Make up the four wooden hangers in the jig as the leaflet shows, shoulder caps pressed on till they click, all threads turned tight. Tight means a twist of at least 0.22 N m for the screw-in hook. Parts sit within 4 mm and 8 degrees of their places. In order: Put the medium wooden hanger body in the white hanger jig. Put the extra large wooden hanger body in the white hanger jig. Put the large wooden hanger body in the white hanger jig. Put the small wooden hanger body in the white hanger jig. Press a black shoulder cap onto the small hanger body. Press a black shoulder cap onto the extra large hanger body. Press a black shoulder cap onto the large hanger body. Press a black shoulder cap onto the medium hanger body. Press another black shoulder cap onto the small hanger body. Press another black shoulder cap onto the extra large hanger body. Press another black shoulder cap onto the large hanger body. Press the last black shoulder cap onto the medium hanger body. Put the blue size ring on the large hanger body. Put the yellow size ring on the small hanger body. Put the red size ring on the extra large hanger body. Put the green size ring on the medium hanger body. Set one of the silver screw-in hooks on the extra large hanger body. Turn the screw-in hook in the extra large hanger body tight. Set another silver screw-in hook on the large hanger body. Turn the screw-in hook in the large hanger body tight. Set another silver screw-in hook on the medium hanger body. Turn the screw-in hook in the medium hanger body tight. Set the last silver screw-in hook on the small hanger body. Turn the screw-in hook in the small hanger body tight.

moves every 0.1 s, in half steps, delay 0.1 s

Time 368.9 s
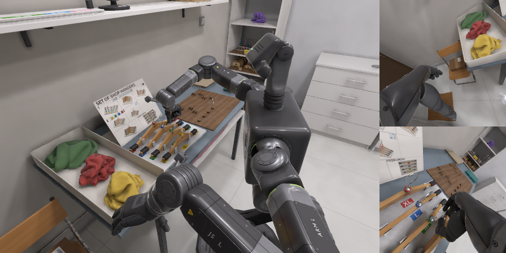C534 R468658493500600500523500597010t518530606i518564608m506544574r490540566l479539560e518590519 L463627323500600500598500482096t515512623i521394624m504394625r487393622l472396602e544595266

R502488503500418500500
R502466503500432500500t499500501i500501500
R502458503500438500500
R499474503498418501500e571496539
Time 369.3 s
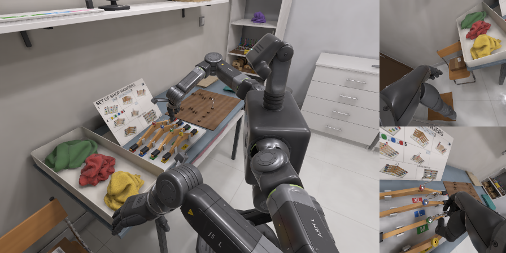C534 R468653494500600500467500595010t518530606i518565608m506544574r490540566l479539560e529586526 L464627323500600500598500482096t515512623i521394624m504394625r487393622l472396602e544595266

R498494504500398500500e593508550
R499500503500388500500
R499502503500388500500
R497496502498396501500e589526531
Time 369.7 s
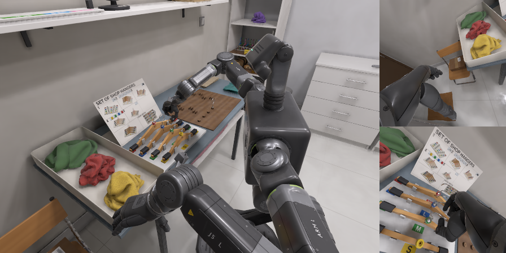C534 R468652494501600500416501554010t518529607i518565608m506544574r490540566l479539560e543589533 L464627323500600500598500482096t515512623i521394624m504394625r487393622l472396602e544595266

R497498502498404501500
R497500499498412501500
R498502501498418501500
R497500502498422501500
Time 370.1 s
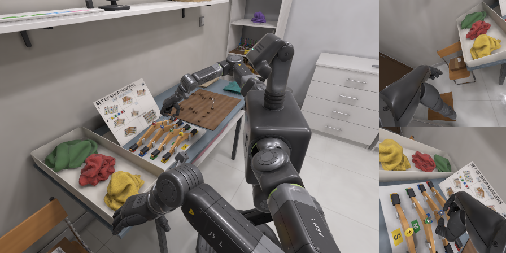C534 R468652494501600501401501489010t518529607i518565608m506544574r490540566l479539560e557593538 L464627323500600500598500482096t515512623i521394624m504394625r487393622l472396602e544595266

R496500501497422499500
R497500499500420500500
R497498499500418500500e468520496 Le502500499
R497498499500410500500e450530491
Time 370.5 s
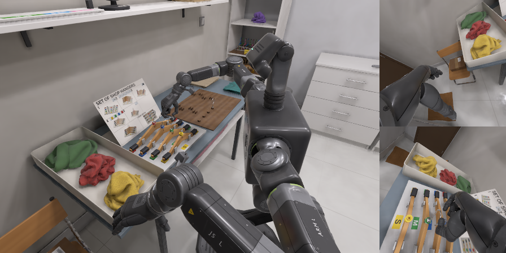C534 R467652494500600501422501437010t518529607i518565608m506544574r490540566l479539560e557595538 L464627324500600500598500482096t515512623i521394624m504394625r487393622l472396602e544595266

R499500498500400500500
R499500496500392500500
R499504496500394500500
R499522496499426498500
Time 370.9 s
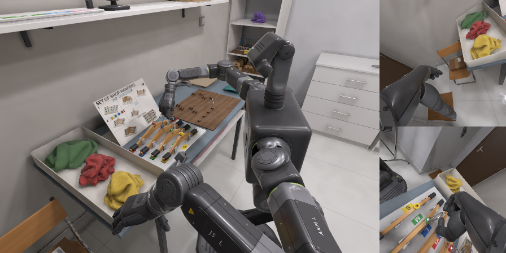C534 R467652493500600500483500401010t518529607i518565608m506544574r490540566l479539560e544600535 L464627324500600500598500482096t515512623i521394624m504394625r487393622l472396602e544594266

R502538499
R502530503500530500500
R502512506501578502500e564492526
R503500505501602502500
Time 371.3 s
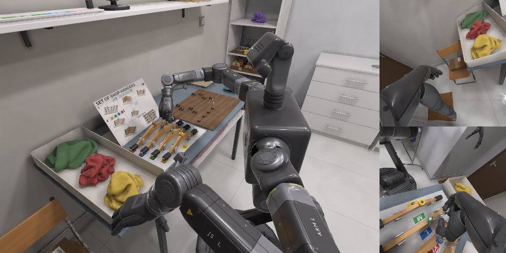C534 R467658493501600500489500401010t518529607i518565608m506544574r490540566l479539560e538603533 L463628323500600500598500482096t515512623i521394624m504394625r487393622l472396602e544594266

R502496503501606502500
R501496502498598501500i500499500
R500496500498588501500
R500498500499580503500
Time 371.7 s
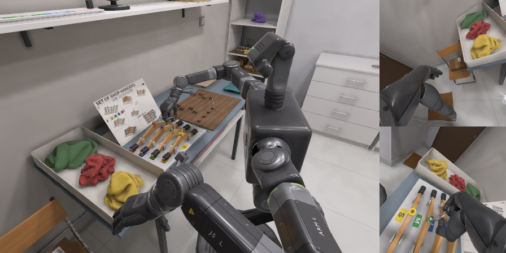C534 R467658494501600500426501432010t517529607i518565608m506544574r490540566l479539560e554601537 L464627323500600500598500482096t515512623i521394624m504394625r487393622l472396602e544594266

R501498502499576503500t501500499
R503498501498578501500e508492502
R502498499500578500500
R500496500500584500500
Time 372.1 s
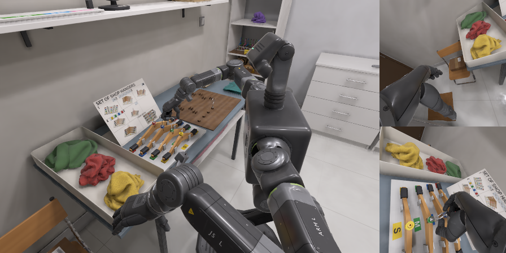C534 R468658494501600500402501481010t517529606i518565608m506544574r490540566l479539560e559600538 L464627324500600500598500482096t515512623i521394624m504394625r487393622l472396602e544594266

R500498500500586500500e457488491
R500500500500596500500t501501500
R500498500500602500500i499499500
R500498500500608500500e404484467
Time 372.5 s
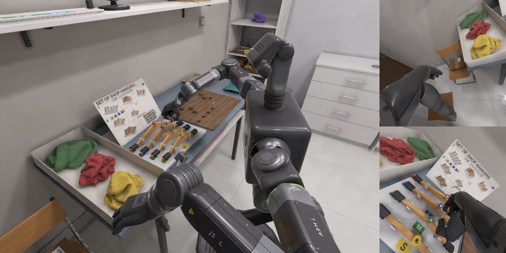C534 R468658494500600499410500544010t517529606i518565608m506544574r490540566l479539560e551598537 L464627324500600500598500482096t515512623i521394624m504394625r487393622l472396602e544594266

R502500499502608499500
R502500499502608499500
R503500498501608497500e408496447
R502500496501608497500t502501499e417472443
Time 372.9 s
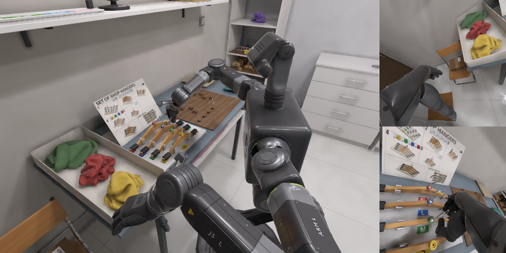C534 R468658494499600499467500594010t517529606i517565608m506544574r490540566l479539560e532596529 L464627323500600500598500482096t515512623i521394624m504394625r487393622l472396602e544594266

R502498496501594497500
R502498499501520497500e481488484
R501496502501446497500t501500500i500499499
R503474505499428498500
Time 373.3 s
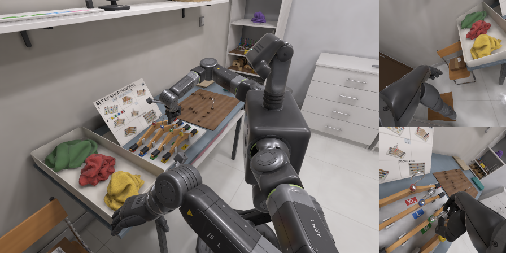C534 R468658493500600500503500600009t519530606i517564608m506544574r490540566l479539560e520593521 L463628323500600500598500482096t515512623i521394624m504394625r487393622l472396602e544595266

R503458505500440500500t499499501
R499466503500428500500i500501500e560486534
R498488501499404498500e583498542
R499498503500390500500t499500500e602512549
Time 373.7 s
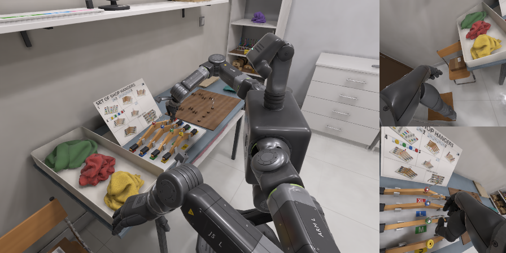C534 R468652494500600500451500587010t518529606i518565607m506544574r490540566l479539560e531590528 L464627323500600500598500482096t515512623i521394624m504394625r487393622l472396602e544595266

R499500503500388500500
R499498503500394500500
R497500502498400501500
R496500501498408501500
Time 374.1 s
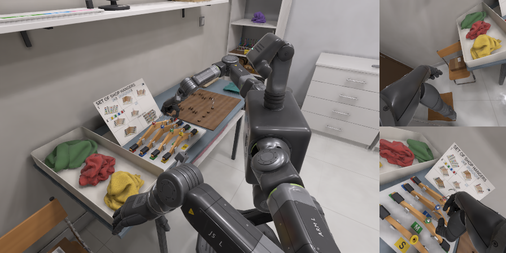C534 R468652494501600501402501518010t517529606i518565608m506544574r490540566l479539560e554595537 L464627324500600500598500482096t515512623i521394624m504394625r487393622l472396602e544595266

R497500499498416501500
R498500501497420499500e518504505
R497500502497422499500
R496498501498422501500
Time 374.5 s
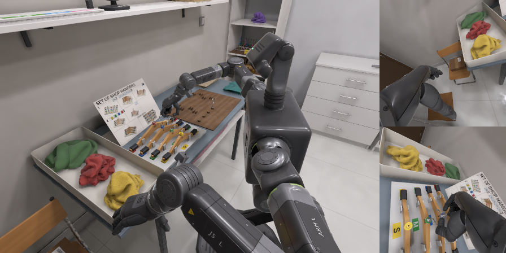C534 R468652494501600501406501467010t517529606i518565608m506544574r490540566l479539560e559597538 L464627323500600500598500482096t515512623i521394624m504394625r487393622l472396602e544594266

R496500498498420501500
R497500499500412500500e458520492
R499500498500404500500
R501500497499396498500
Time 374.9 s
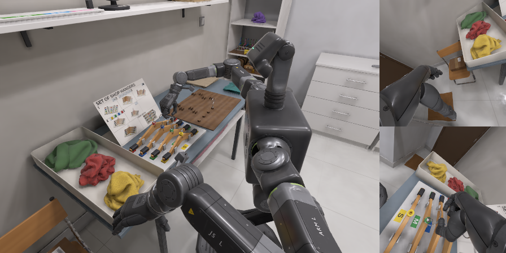C534 R467652494500600501441501419010t517529606i518565608m506544574r490540566l479539560e554598537 L464627324500600500598500482096t515512623i521394624m504394625r487393622l472396602e544594266

R499498496500388500500
R499512496500410500500
R499534498500450500500
R501536502500480500500
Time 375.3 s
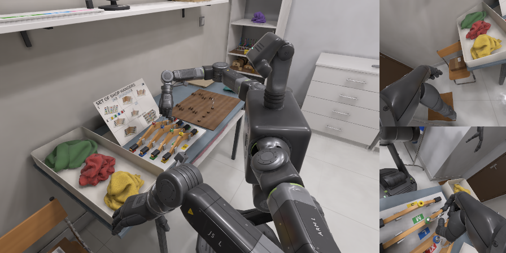C534 R467654493500600500504500400010t517529606i518565608m506544574r490540566l479539560e538601532 L463627323500600500598500482096t515512623i521394624m504394625r487393622l472396602e544594266

R502520503
hold
R502498499502500499500
hold
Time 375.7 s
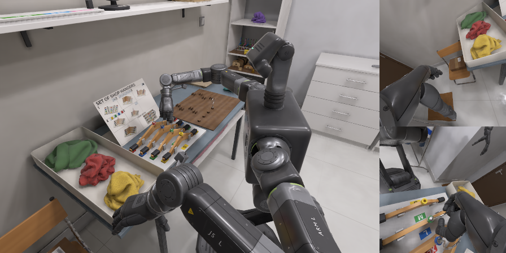C534 R467658493500600500509500400010t517529606i518565608m506544574r490540566l479539560e536603531 L464627324500600500598500482096t515512623i521394624m504394625r487393622l472396602e544594266

hold
R499500503500544500500e536492517
R498500504500586500500
R502498506498606501500
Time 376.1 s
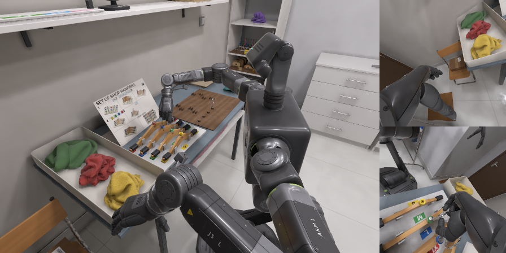C534 R467658493501600501489501401010t517529606i518565608m506544574r490540566l479539560e538603532 L463628323500600500598500482096t515512623i521394624m504394625r487393622l472396602e544594266

R503496505499606503500i500499500
R502496503499596503500
R501496502498586501500t501500500e548488510
R500498500498580501500
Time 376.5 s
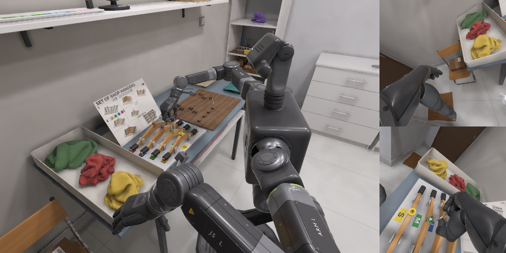C534 R467658494501600501427501432010t517529607i518565608m506544574r490540566l479539560e554602538 L464627324500600500598500482096t515512623i521394624m504394625r487393622l472396602e544595266

R500498500498580501500
R503498501500578500500
R503498501500578500500
R501498502501586502500
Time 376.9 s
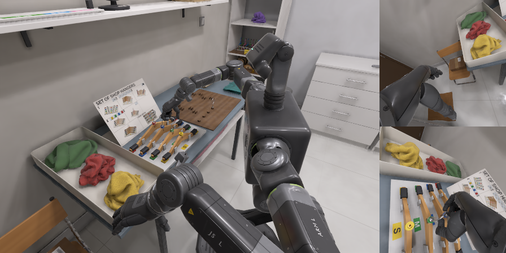C534 R468658494501600500402501481011t517529607i518565608m506544574r490540566l479539560e558600538 L464627324500600500598500482096t515512623i521394624m504394625r487393622l472396602e544595266

R500498500501592502500
R500498500500598500500t501501499
R500500500500604500500
R500500500500606500500i499499500e404488467
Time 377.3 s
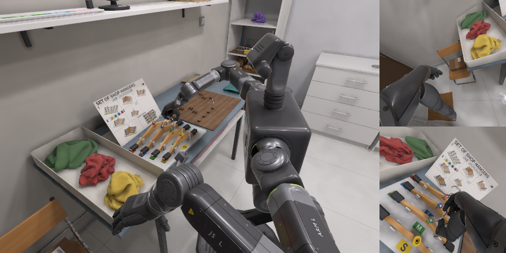C534 R468658494500600500411500546010t517529606i518565608m506544574r490540566l479539560e550600537 L464627324500600500598500482096t515512623i521394624m504394625r487393622l472396602e544595266

R502500499500608500500
R502498499501608497500t502501500
R502502496501610497500e408486447
R502500496501608497500e415458440
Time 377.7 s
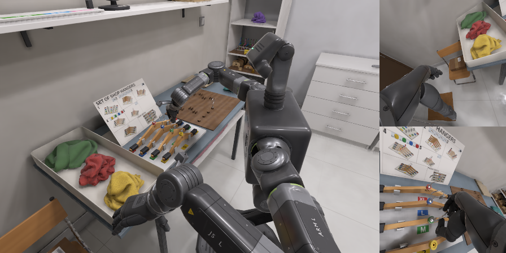C534 R468658494499600499469500595010t518529606i517565608m506544574r490540566l479539560e531599529 L464627323500600500598500482096t515512623i521394624m504394625r487393622l472396602e544594266

R501498497501588497500e439450450
R500498500501512497500
R501492502501442497500t501499500
R505474504501430497500t500499500i500499499e545478530
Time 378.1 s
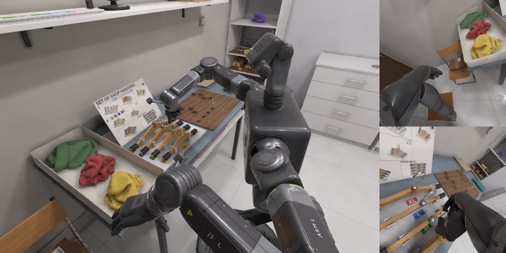C534 R468658493500600500501500600009t519530606i517564608m506544574r490540566l479539560e521592521 L463628323500600500598500482096t515512623i521394624m504394625r487393622l472396602e544594266

R503458505500440500500t499499500i500500499
R499468503500426500500
R498486501499402498500e586506547
R499498503499390498500e602514549
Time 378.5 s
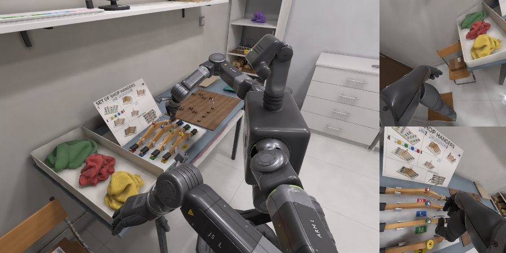C534 R468652494500600500449500586010t518529606i518565607m506544574r490540566l479539560e532589528 L463627323500600500598500482096t515512623i521394624m504394625r487393622l472396602e544595266

R499500503498388501500
R499502503498394501500
R497500502498402501500
R497500502498410501500e553514510
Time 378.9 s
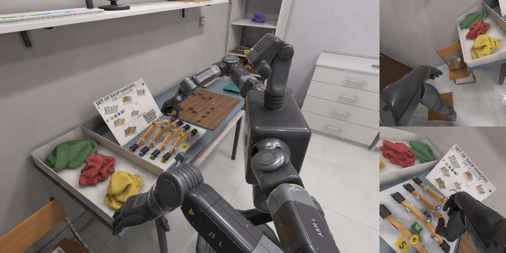C534 R468652494501600500403501525010t518529606i518565607m506544574r490540566l479539560e551593536 L464627324500600500598500482096t515512623i521394624m504394625r487393622l472396602e544595266

R498500501498416501500
R498500501498420501500
R496500501498424501500
R496500501498422501500
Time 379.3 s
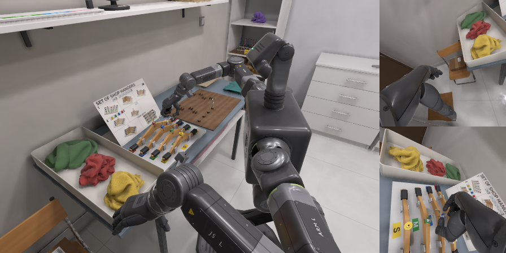C534 R467653494500600501406501465010t518529606i518565607m506544574r490540566l479539560e559596538 L464627323500600500598500482096t515512623i521394624m504394625r487393622l472396602e544594266

R497500499500420500500
R497500499500412500500e455524492
R498498497500402500500
R501500497499394498500
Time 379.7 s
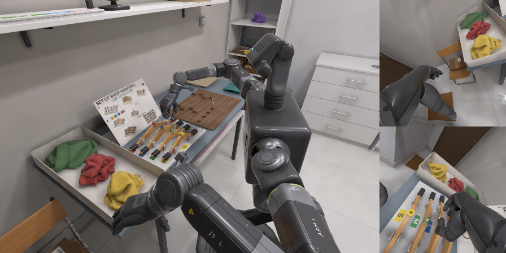C534 R467653494500600501442501418010t518529606i518565607m506544574r490540566l479539560e553598537 L464627323500600500598500482096t515512623i521394624m504394625r487393622l472396602e544595266

R499498496500390500500
R499516496500414500500
R499536498500452500500e456512482
R502536503502510499500e507504503
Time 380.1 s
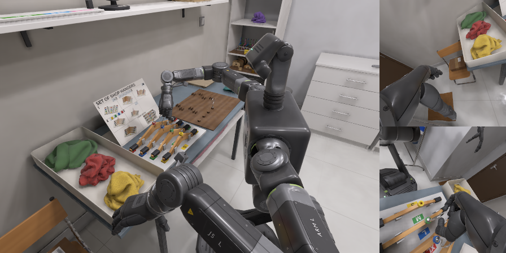C534 R467655493500600500505500400010t518529606i518565607m506544574r490540566l479539560e538601532 L463627323500600500598500482096t515512623i521394624m504394625r487393622l472396602e544595266

R502516503502564499500e551498521
R503500505500594500500e578494529
R503498505498600501500
R502498503499596503500i500500501
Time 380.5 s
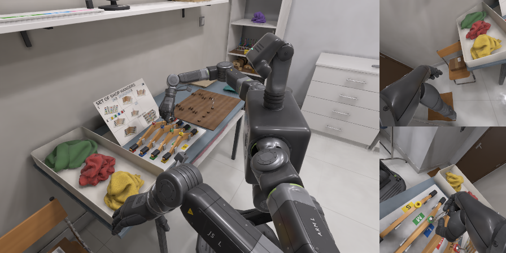C534 R467658494501600500461501408010t517529606i518565607m506544574r490540566l479539560e545602535 L464627324500600500598500482096t515512623i521394624m504394625r487393622l472396602e544594266

R500498500499588503500
R500498500498582501500
R501498502498580501500
R501498502500578500500t500500501e514486503
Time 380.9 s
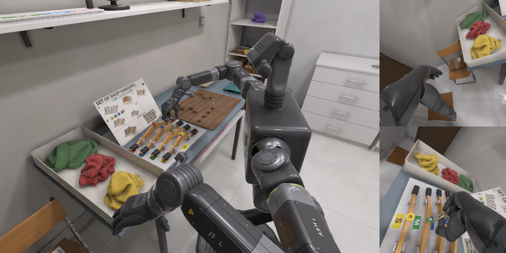C534 R467658494500600500414500448010t517529606i518565608m506544574r490540566l479539560e557601538 L464627323500600500598500482096t515512623i521394624m504394625r487393622l472396602e544594266

R500498500500580500500
R500498500500580500500i500499500
R500500500500584500500
R500500500500590500500e449488489
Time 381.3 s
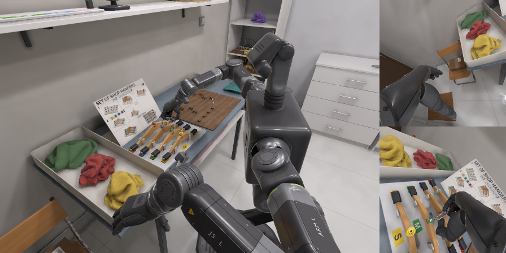C534 R468658494500600500400501503011t517529607i518565608m506544574r490540566l479539560e557599538 L464627323500600500598500482096t515512623i521394624m504394625r487393622l472396602e544594266

R500500500500598500500t501501499
R500498500502602499500i499500499
R502500499502604499500e402486463
R502500499502600499500
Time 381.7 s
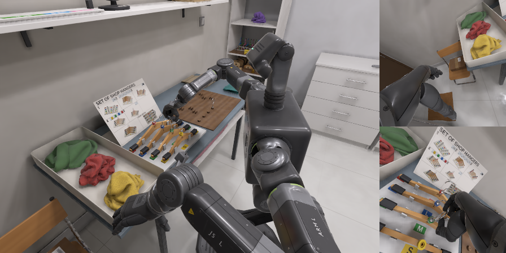C534 R468658494500600499425500566010t517529606i517565608m506544574r490540566l479539560e544597535 L464627323500600500598500482096t515512623i521394624m504394625r487393622l472396602e544594266

R502498499502594499500t502501500
R502500499501558497500
R502500499
Ri500499500
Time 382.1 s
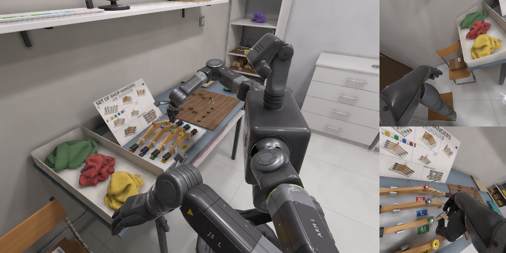C534 R468658494500600500469500595010t517530606i517565608m506544574r490540566l479539560e529596527 L463627323500600500598500482096t515512623i521394624m504394625r487393622l472396602e544595266

hold
hold
R500498500500506500500e495492496
R500498500500514500500
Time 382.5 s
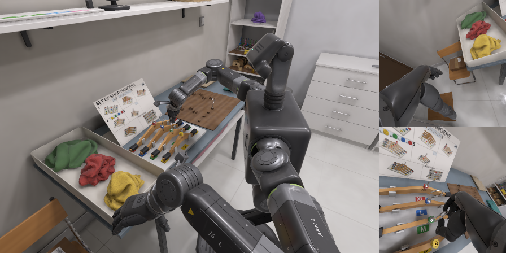C534 R468658494500600500469500595010t517530606i518565608m506544574r490540566l479539560e528596527 L464627323500600500598500482096t515512623i521394624m504394625r487393622l472396602e544595266

R500498500500520500500
R502500499500522500500i500498499
R500500500500524500500
R500500500500524500500e481496486
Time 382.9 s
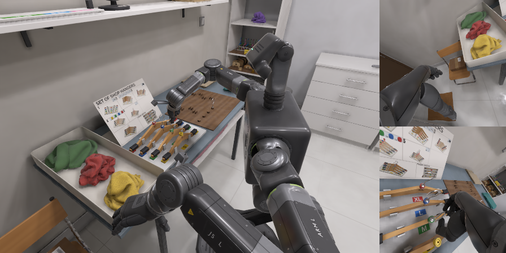C534 R468658494500600500482500598010t517530607i518565608m506544574r490540566l479539560e526596526 L463627323500600500598500482096t515512623i521394624m504394625r487393622l472396602e544595266

R500498500500522500500t503500500e483484485
R500498500500522500500e485474486
R502498499499522498500t503500499e483474483
R502500499499522498500
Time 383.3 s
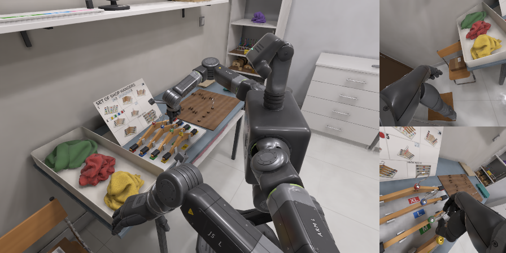C534 R468658494500600500498500600010t517529607i518564607m506544574r490540566l479539560e523593523 L463627323500600500598500482096t515512623i521394624m504394625r487393622l472396602e544595266

R500498500500522500500i500499500e485486486
R500498500500522500500t503500500e487476485
R500498500500522500500
R500498500500522500500i499499500
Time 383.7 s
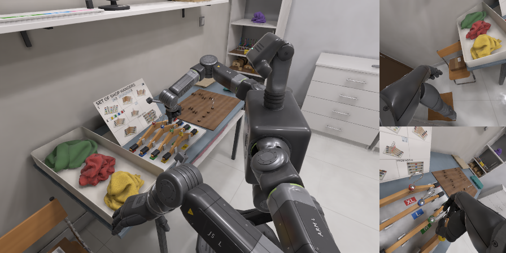C534 R468658494500600500514500599010t517529606i518565608m506544574r490540566l479539560e520589520 L463627323500600500598500482096t515512623i521394624m504394625r487393622l472396602e544594266

R501500502500518500500
hold
hold
Rt504500500
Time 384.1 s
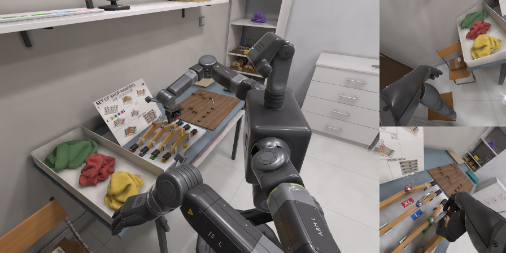C534 R468658494500600500523500597010t517529606i518565608m506544574r490540566l479539560e518589519 L463627323500600500598500482096t515512623i521394624m504394625r487393622l472396602e544594266

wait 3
R503498501
Rt505500500
hold
hold
R499498503500458500500e519488514
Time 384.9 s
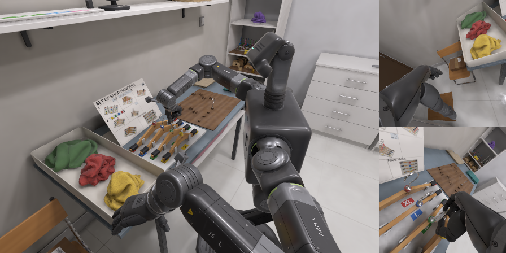C534 R469658493500600500523500597010t517529606i518564608m506544574r490540566l479539560e518589519 L463627323500600500598500482096t515512623i521394624m504394625r487393622l472396602e544594266

R498494504500418500500
R502474503500422500500i499499500
R502456503500448500500t499500500
R501464502500474500500t497500500i500501500
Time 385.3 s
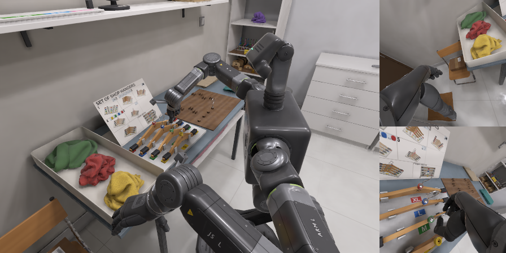C534 R468657494500600500481500598010t521529606i518564608m506544574r490540566l479539560e525587524 L463627323500600500598500482096t515512623i521394624m504394625r487393622l472396602e544594266

Rt497500500
Rt498500500
hold
Rt499500500
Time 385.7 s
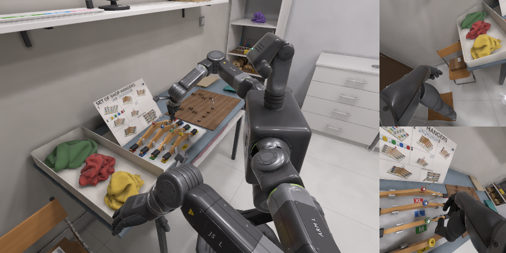C534 R468652494500600500470500595010t518529606i518565608m506544574r490540566l479539560e529585525 L464627323500600500598500482096t515512623i521394624m504394625r487393622l472396602e544594266

R501490502t499501500i500499500
R502470503t500504499i501496499m500500498r500500499l500500499e506484498
R516470523499496503500t500501500i500499500m500500499r499500500e536486517
R536490555499490503500t500504498i500496498m500500499r500500498l500500498
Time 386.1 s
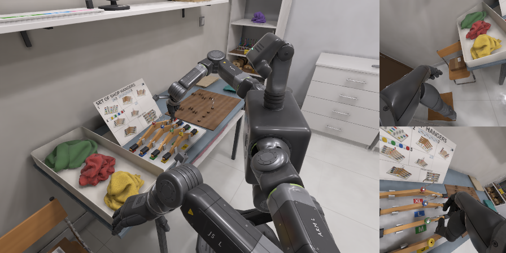C534 R469649494500600500470500595007t518531606i518563607m506544573r490540566l479539559e532583526 L463627323500600500598500482096t515512623i521394624m504394625r487393622l472396602e544595266

R553510580498486504500t500499500i500499500m500500501r500501500l500500501
R563520590498484504500t500502499i500497499m500500499r500501499l500500499
R564520592497484507500t500498501i500501501m500500501r500500501l500500501
R563520590497484507500t500499501
